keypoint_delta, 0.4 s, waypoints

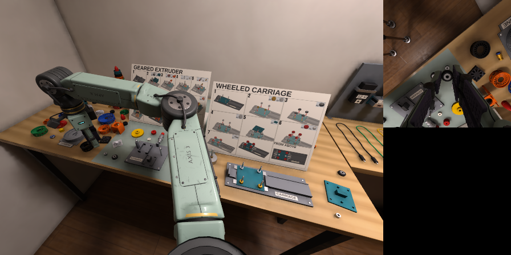R -385 426 411, -1 100 1, -59 -1 81, 22. Base. Camera 521, 0 65 76, 100 0 0

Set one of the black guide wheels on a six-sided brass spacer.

R659477463491499499512500499 B500500500
